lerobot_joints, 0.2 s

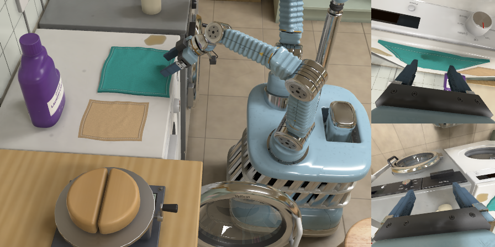R joints -79 -12 -46 80 -35 103 21, 389 -283 942, 26 0 -97, 0 100 0, 94. L joints -27 -1 7 105 -51 49 49, 518 122 890, 76 -2 -64, 3 100 0, 75. Torso joints 244. Camera 354 1436 2011, 5 -68 -73, -100 -8 0
{"right_j1.pos": -79.0, "right_j2.pos": -12.4, "right_j3.pos": -46.3, "right_j4.pos": 80.3, "right_j5.pos": -34.8, "right_j6.pos": 103.1, "right_j7.pos": 20.8, "right_grip.pos": 100, "left_j1.pos": -26.7, "left_j2.pos": -1.4, "left_j3.pos": 7.0, "left_j4.pos": 105.2, "left_j5.pos": -51.4, "left_j6.pos": 49.0, "left_j7.pos": 48.5, "left_grip.pos": 80, "t1.pos": 243.6}

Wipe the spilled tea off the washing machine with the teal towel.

{"right_j1.pos": -79.0, "right_j2.pos": -12.4, "right_j3.pos": -46.1, "right_j4.pos": 80.0, "right_j5.pos": -34.9, "right_j6.pos": 103.4, "right_j7.pos": 20.8, "right_grip.pos": 100, "left_j1.pos": -26.7, "left_j2.pos": -1.5, "left_j3.pos": 6.9, "left_j4.pos": 104.9, "left_j5.pos": -51.2, "left_j6.pos": 49.2, "left_j7.pos": 48.2, "left_grip.pos": 80, "t1.pos": 243.6}
